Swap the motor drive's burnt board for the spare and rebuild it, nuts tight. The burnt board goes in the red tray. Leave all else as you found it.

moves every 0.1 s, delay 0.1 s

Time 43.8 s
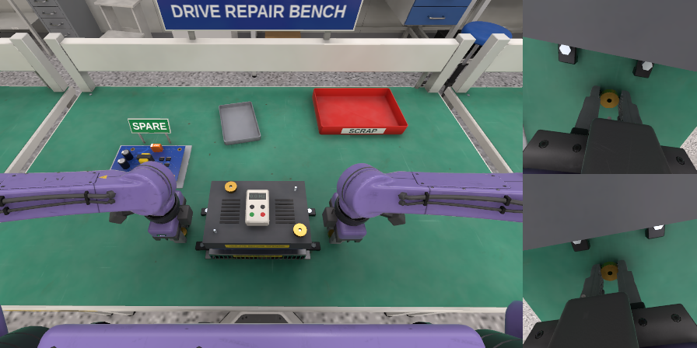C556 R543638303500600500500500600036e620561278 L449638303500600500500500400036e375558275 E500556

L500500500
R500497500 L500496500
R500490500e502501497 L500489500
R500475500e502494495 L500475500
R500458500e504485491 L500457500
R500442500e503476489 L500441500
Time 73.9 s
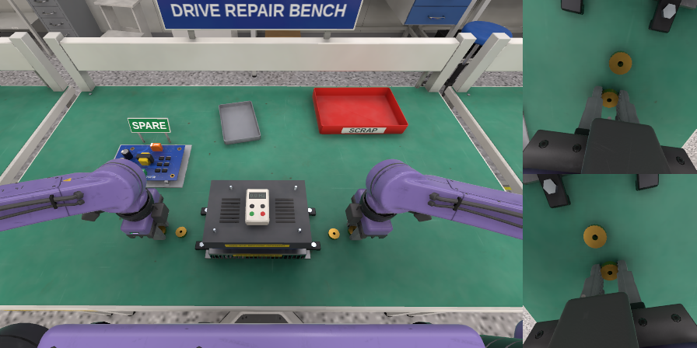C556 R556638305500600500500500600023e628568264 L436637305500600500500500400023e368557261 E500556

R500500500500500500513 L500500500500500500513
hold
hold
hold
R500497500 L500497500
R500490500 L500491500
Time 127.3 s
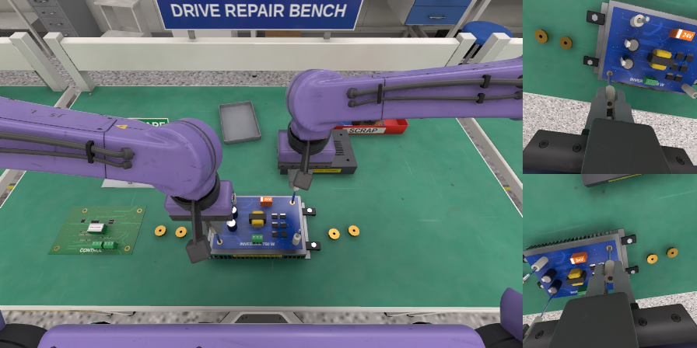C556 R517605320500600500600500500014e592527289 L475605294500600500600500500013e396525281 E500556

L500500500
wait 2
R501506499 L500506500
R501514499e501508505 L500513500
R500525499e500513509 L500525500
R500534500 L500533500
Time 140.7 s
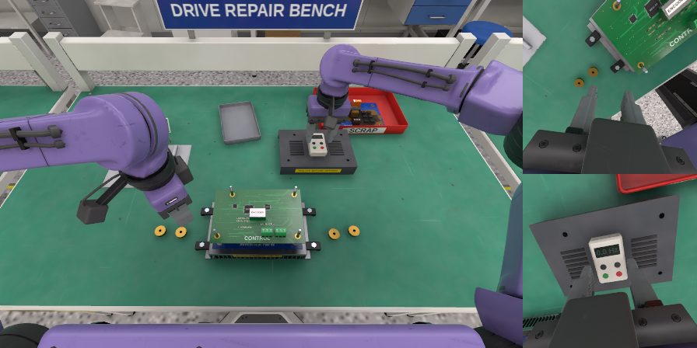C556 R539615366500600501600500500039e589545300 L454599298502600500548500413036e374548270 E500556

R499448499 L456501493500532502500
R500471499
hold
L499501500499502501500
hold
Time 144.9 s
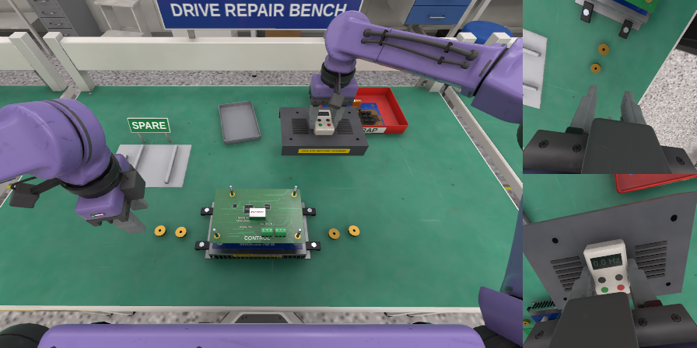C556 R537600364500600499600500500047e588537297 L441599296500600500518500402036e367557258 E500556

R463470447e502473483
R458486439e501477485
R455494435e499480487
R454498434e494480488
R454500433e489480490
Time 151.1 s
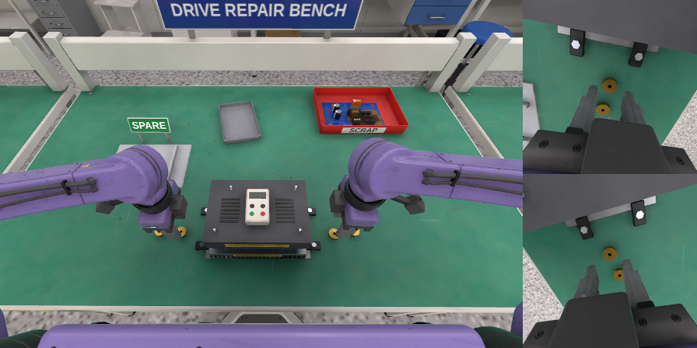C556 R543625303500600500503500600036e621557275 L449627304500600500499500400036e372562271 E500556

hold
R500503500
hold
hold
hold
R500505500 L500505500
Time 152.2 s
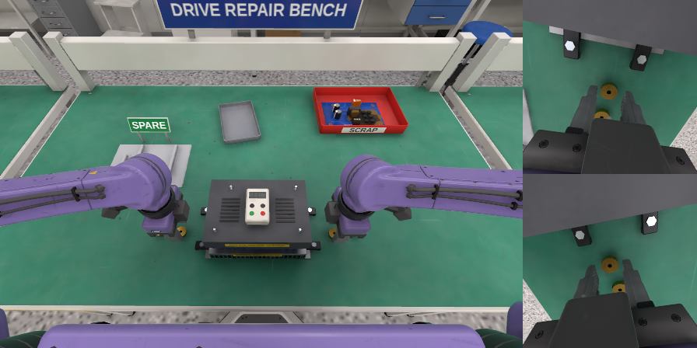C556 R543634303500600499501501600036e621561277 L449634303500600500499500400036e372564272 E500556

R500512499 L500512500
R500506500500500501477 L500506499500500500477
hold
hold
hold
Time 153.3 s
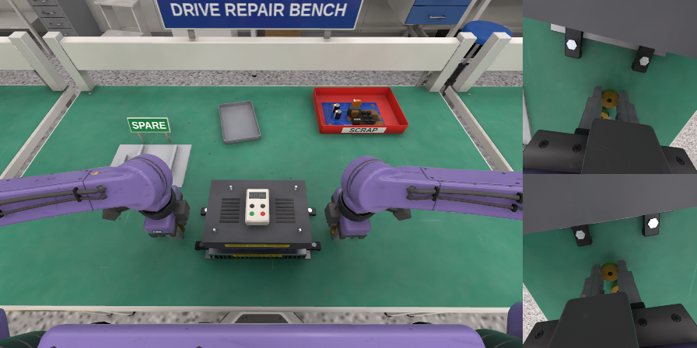C556 R543629303499600500492500600023e621560276 L449629303500600500508500400023e372563271 E500556

R500426500500469500500e500475491 L501426500500470500500e501470493
R496422502500460500500e496473497 L505423498500461500500e505465496
R491426506500451500500e490473506 L511426496500452500500e509460499
R482442511500442500500e482479519 L519442493499443500500e515459506
R474461516500435500500e476487529 L527460491499436500500e520458510
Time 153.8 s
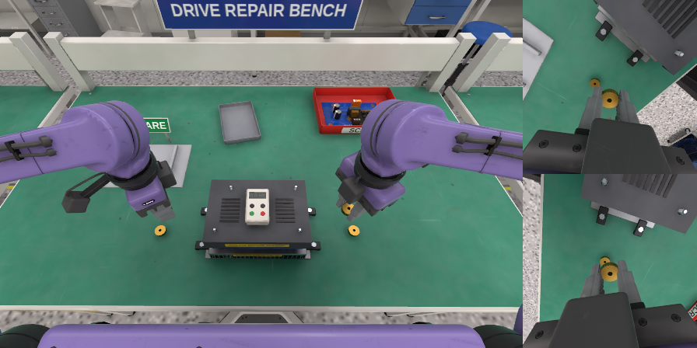C556 R541600305500600500440500580023e619550276 L451600303500600500560500420023e374549270 E500556

R467479521500431500500e471497537 L533479489499431500500e524459513
R464491524500429500500e468506541 L536491487500429500500e527459512
R462497524500428501500e466512541 L538497487500428500500e530459511
R462500523500429501500e465517539 L538499486500429500500e533458509
R464501522500432501500e466520535 L536501487500432499500e535460505
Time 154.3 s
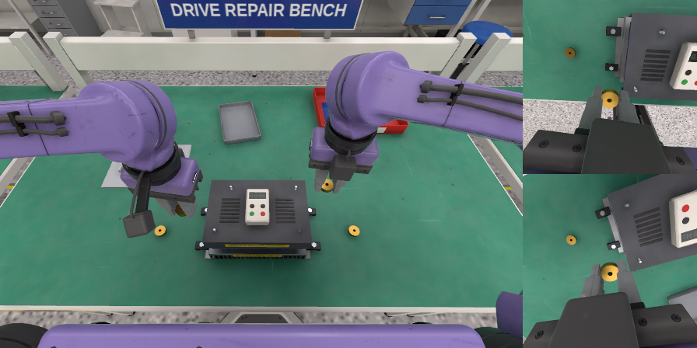C556 R528595312500600499400501504023e609550288 L464595298499600500600501495023e383535274 E500556

R467504520501439501500e468522530 L533503488501438499500e534464503
R476509515501456501500 L524509492501455499500
R485514509501473501500 L515513495500472499500
R493512504 L507512497
hold
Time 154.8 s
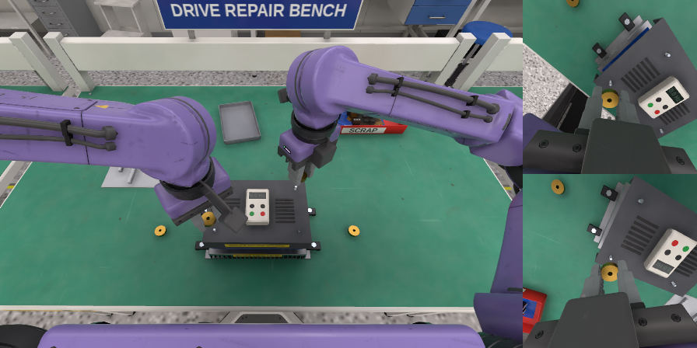C556 R518598319500600500420500440023e598557299 L474598294500600500580500559023e395523276 E500556

L501503499500498500500
R500501500
hold
hold
hold
R500507500 L500507501
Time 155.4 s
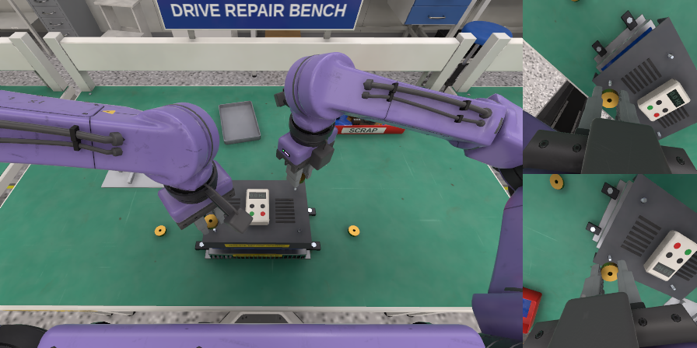C556 R518599319500600500421500438023e598559299 L475599294500600499579500562023e396522277 E500556

R499514500 L500514501
R500520500 L500520501
R500522501 L500521501501500500500
R500520500 L500519500e502507508
R500516500 L499516499e501507507
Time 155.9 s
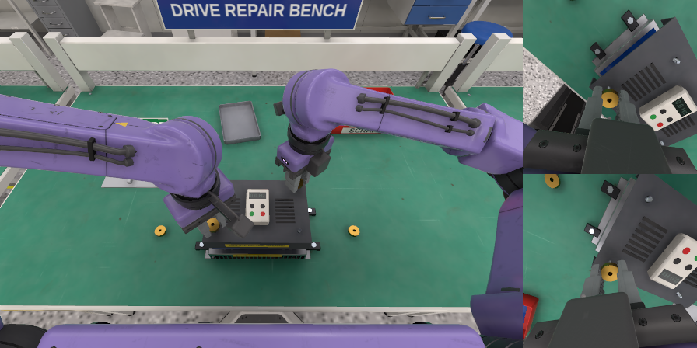C556 R517606319500600500421500439023e598563300 L475606294500600500579500562023e397523280 E500556

L500510499
hold
R500502500
hold
hold
R500501500499513500500e500499500 L500500500500513500500
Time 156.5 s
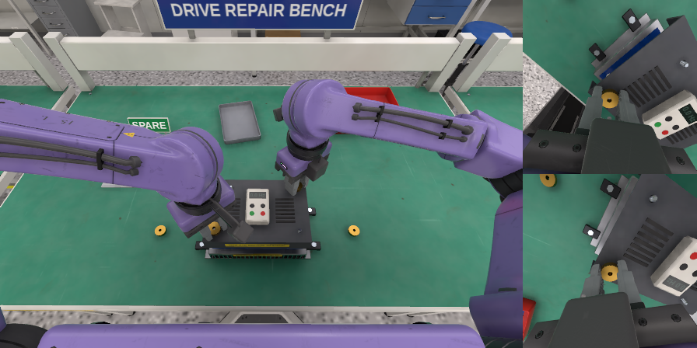C556 R517608320500600500421500439023e598565300 L475608294500600500579500562023e397525281 E500556

R500501500499527500500 L500500501500528500500
R500501500500547500500 L500500501500547500500e493519511
R500501500500561500500e501480497 L500500500500561500500
R500501500499570500500 L500501500500570500500
R500501500499574500500e500476496 L500501500500574500500e493528513
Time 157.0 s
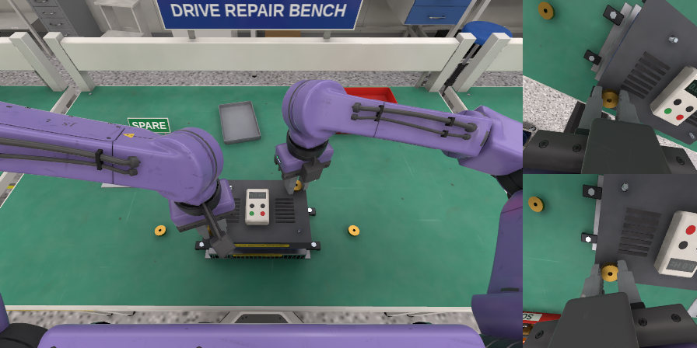C556 R517608319500600500401500486023e599559299 L475608294500600500599500514023e394532285 E500556

R499501500500576500500 L501501500500575500500e493528513
R499501500500576500500 L501501500500576500500
R499501501500576500500e497474495 L501501500500576500500e496528512
R499501501499576500500 L501501500500576500500
R499501501499576500500e495475494 L500501500500576500500e497529511
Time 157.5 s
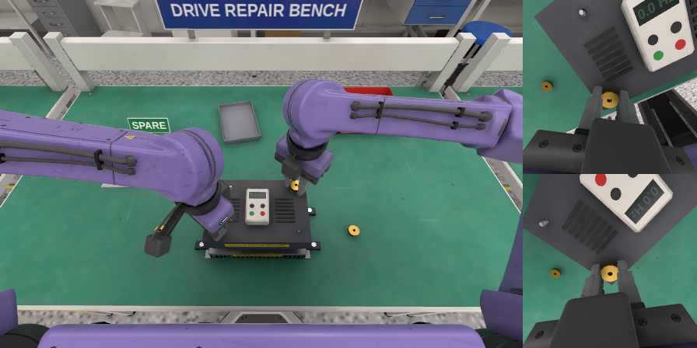C556 R517608320500600500439500579023e598548297 L475608294500600500561500421023e392543290 E500556

R499501501499576500500 L500501500500576500500
R500501501499576500500e493474493 L500501500500576500500e499529509
R500501501500576500500 L500501500500576500500
R500501501500576499500e491474491 L500501500500576500500e501528508
R500501501500576499500 L500501500500576500500
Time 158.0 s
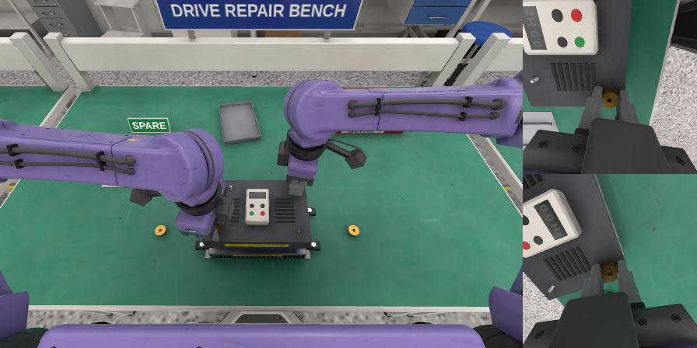C556 R517608320500600500529500596023e596539294 L475609295500600500470500404023e391552293 E500556

R500501501499577500500e489474490 L500501500500576500500e502529507
R500501501500577500500 L500501500500576500500
R500501501500576500500e485472488 L500501500500576500500e503529506
R501501501500574499500 L499501500500575500500
R501501501500565499500e484476488 L499501500500566500500e504526504
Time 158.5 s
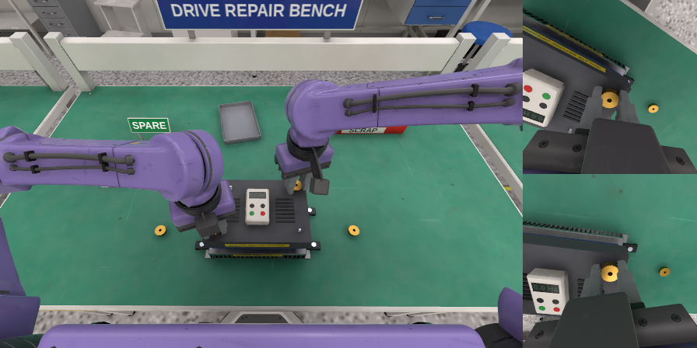C556 R517608320500600500599500510023e590525289 L475608294500600500401500490023e392565295 E500556

R501501501500551499500 L500501500500551500500
R501501501500522500500 L500500500500521500500
R500501501500491500511 L500500500500491500511
R500501501500461500500e510516510 L500500500500461500500e498486498
R500500500500441500500 L500500501500441500500
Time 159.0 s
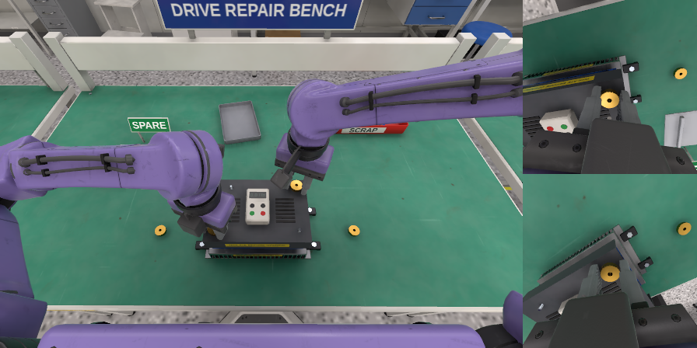C556 R518608320500600500595500469034e589522287 L475608294500600500405500531034e392567296 E500556

R500500500500430500500e516529515 L500500500500430500500e498475496
R500500500500426500500 L500500500500426500500
R500500500500425500500e514531513 L500499500500425500500e499473495
R500500500500424500500 L500499500500424500500
R500500500500424500500e511531511 L500500500500424500500e500474494
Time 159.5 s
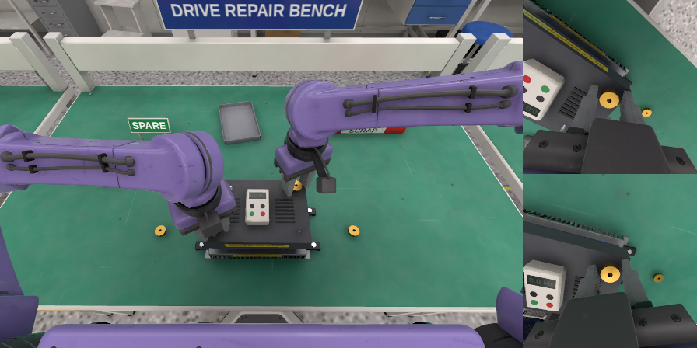C556 R517609319500600499579501561034e594534292 L475609294500600500421500439034e391556294 E500556

R500500500500424501500 L500500500500424500500
R500500500500424501500e508529509 L500500500500424500500e501475493
R501500501501424501500 L500499500500424500500
R500500500501424500500e505528508 L500500500500424500500e502475492
R500500500501424500500 L500500500500424500500
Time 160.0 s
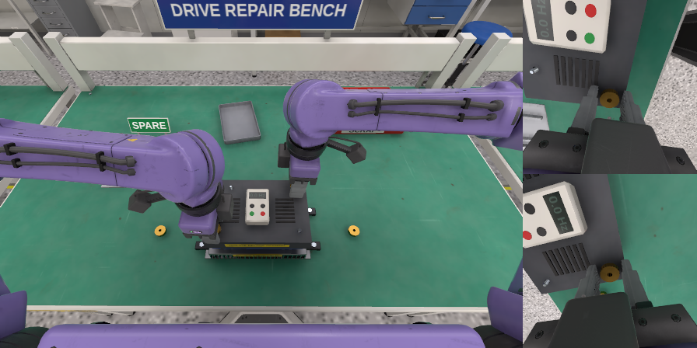C556 R517608320500600499484501599034e598545296 L475609294500600500515500401034e392545290 E500556

R500500500500425500500e503528507 L500500500500424500500e504475491
R500500500500424500500 L500499500500424500500
R500500500500424500500e502528506 L500499500500424500500e505475489
R500500500500424501500 L500499500500424500500
R500500500500424501500e500528505 L500500500501424500500e507474487
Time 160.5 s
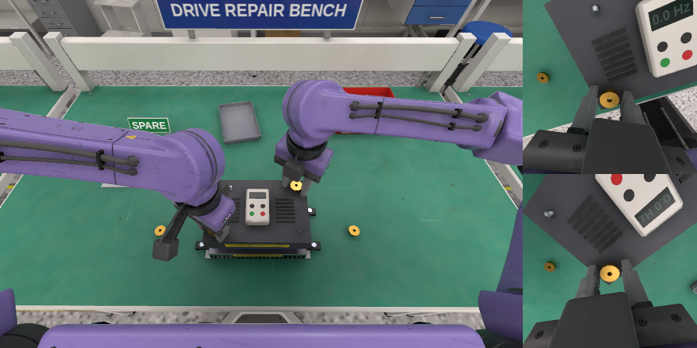C556 R517608320500600500406500534034e598556299 L475608294499600500594500465034e394534286 E500556

R500500500500426501500 L500500500501426500500
R500500500500435500500 L500500500500435500500e508476488
R500500500500450500500 L500500500500449500500
R500500500500479500500e500509501 L500500500500479500500
R500500500500509500480 L500500500500509500480
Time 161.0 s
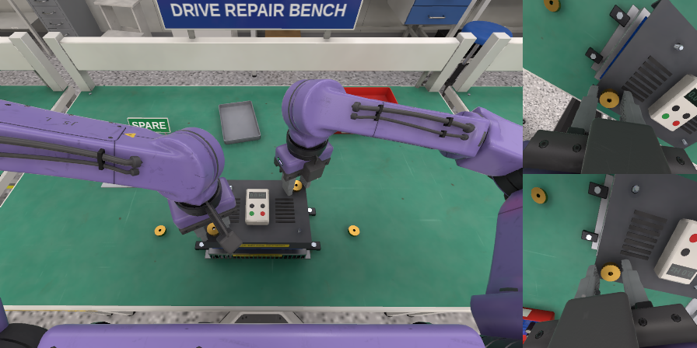C556 R517608320500600499412500452034e598563300 L475609294499600500588501548034e397526282 E500556

R500500500500539500500 L500500500500539500500e492518509
R500500500500559500500e501481497 L500500500500559499500
R500500500500570499500 L500500500500570499500
R500500500500575499500e500474496 L500500500500574500500e491529513
R500500500500576499500 L500500500500575500500
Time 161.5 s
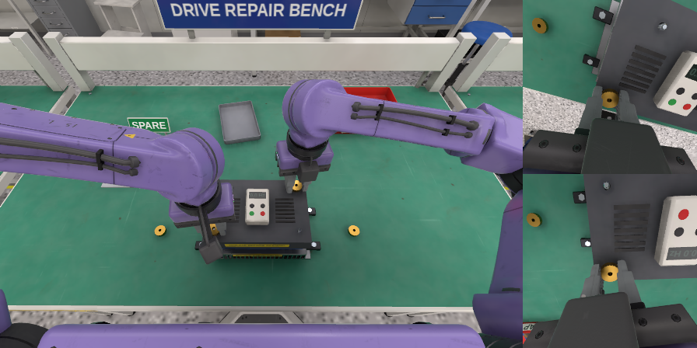C556 R517608319500600499400500506023e599557299 L475608294500600500600500493023e394534286 E500556

R500500500500576499500e499474495 L500500500500576500500e493529512
R500500500500576499500 L500500500499576500500
R500500500500576499500e496474495 L500500500499576500500e495528511
R500500500500576499500 L500500500499576500500
R500500500499576499500e494473493 L500500500499576500500e497528509
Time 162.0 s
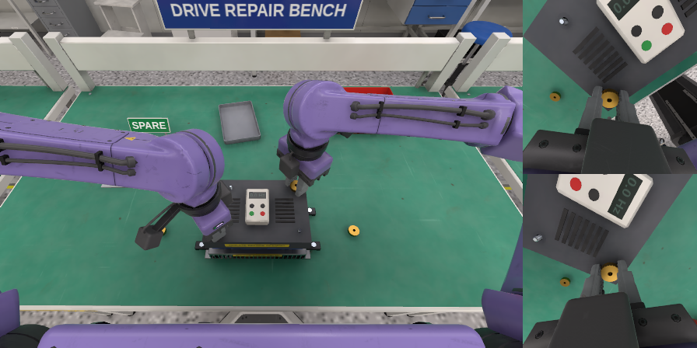C556 R517608320499600500448500585023e598549297 L475609294500600500552500415023e392543290 E500556

R500500500499576499500 L500500500499576500500
R500500501499576499500e492473492 L500500500499576500500e499529508
R499500501500576499500 L500500500499576500500
R499500501500576499500e490473491 L500500500499576500500e500528507
R500500501500576500500 L500500500499576500500
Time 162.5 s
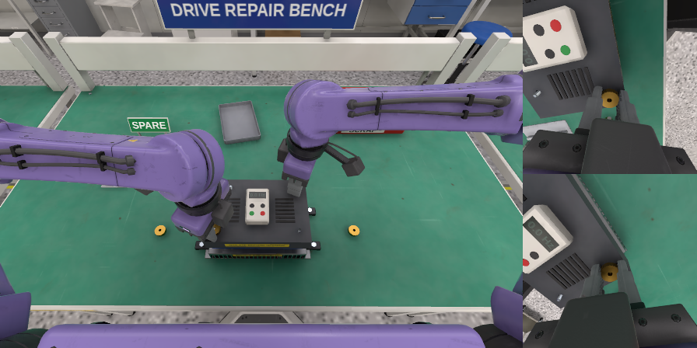C556 R517608319500600500558500582023e594535293 L475608294500600500442500419023e391556294 E500556

R500500501500576500500e488473489 L500500500499576500500e502528506
R500500501500576500500 L500500500499576500500
R500500501500575499500e484472487 L500500500499574500500e503529505
R500500501500566499500 L500500500500565500500
R500500501500553499500 L500500500500553500500
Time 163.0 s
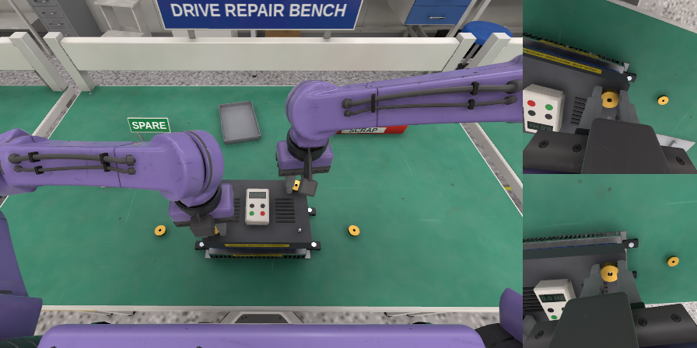C556 R517608319500600500599500490023e589524288 L475608294500600500401500510023e392567296 E500556

R500500501500534499500 L500500500500534500500
L500500500500518500500
R500500501500507499500
hold
hold
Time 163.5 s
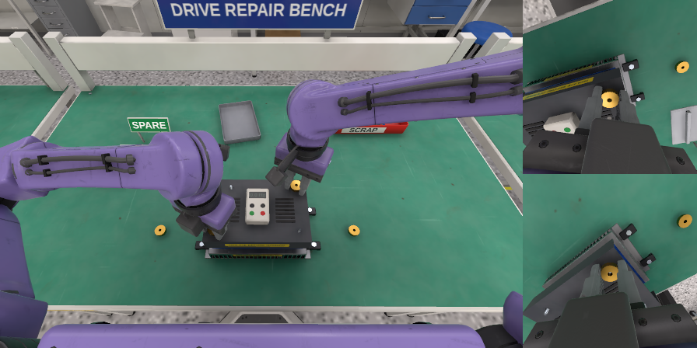C556 R517608319500600500588500453023e586519285 L475608294500600500412500547023e393569296 E500556

hold
R500500501500486500500e506507505 L500500500500487500500e500498500
R500500501500471500511 L500500500500473500511
R500500501500452500500e514521512 L500500500500453500500
R500500500500438500500 L500500500500439500500
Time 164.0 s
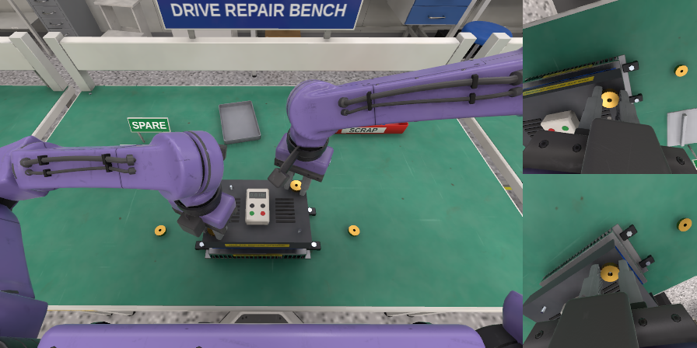C556 R517609319500600500595500468034e589523287 L475609294500600500405500532034e392567296 E500556

R501500500500429500500e517530514 L500499500500430500500e496475495
R501500500500426500500 L500499500500426500500
R500500500500425500500e514531513 L500499500500424500500e498475494
R500500500500424501500 L500500500500424500500
R500500500500424501500e511530511 L500500500500424500500e499475493
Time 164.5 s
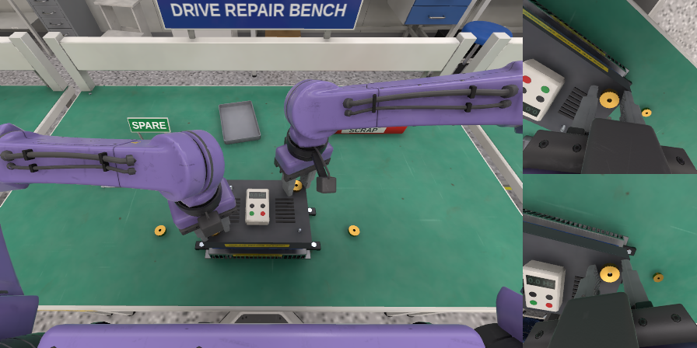C556 R517608319500600499579500561034e594534292 L475608294500600500421500439034e391556294 E500556

R500500500500424501500 L500500500500424500500
R500500500501424500500e508528509 L500499500500424500500e500475493
R500500500501424500500 L500499500500424500500
R500500500500424500500e506528508 L500500500500424500500e502475492
R500500500500424500500 L500500500500424500500
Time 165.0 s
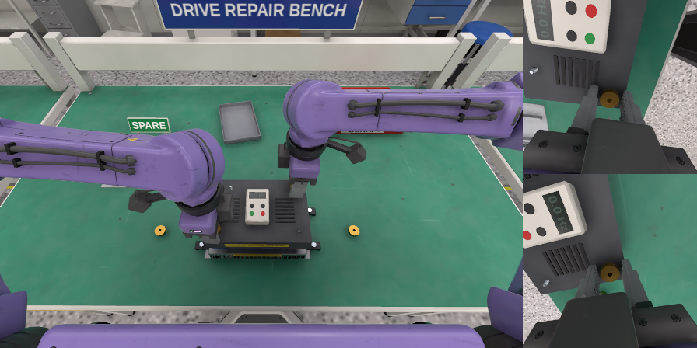C556 R517608319500600500484500599034e597545296 L475609294500600500515500401034e391546291 E500556

R500500500500425501500e504529507 L500500500500424500500e504475491
R500500500500424501500 L500499500500424500500
R500500500500424501500e502528505 L500500500500424500500e506474489
R500500500500424500500 L500500500500424500500
R500500500500424500500e500528505 L500500500500424500500e508473487
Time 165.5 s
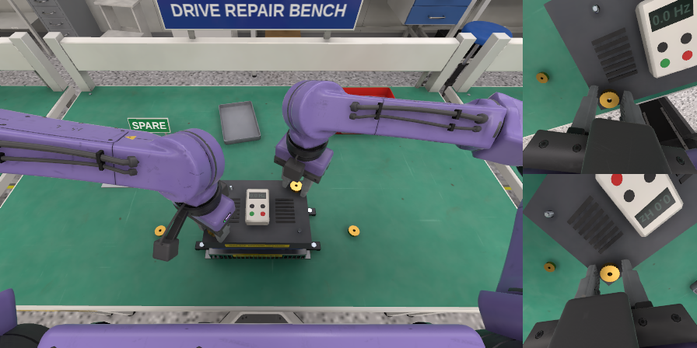C556 R517608319500600499406500534034e599556299 L475609294500600500594500466034e394535286 E500556

R500500500500426500500 L500499500501426500500e509473487
R500500500500435501500 L500499500500435500500
R500500500500450501500 L500499500500449500500
R500500500501479501500 L500500500500479500500e503493496
R500500500501509500480 L500500500500510500480
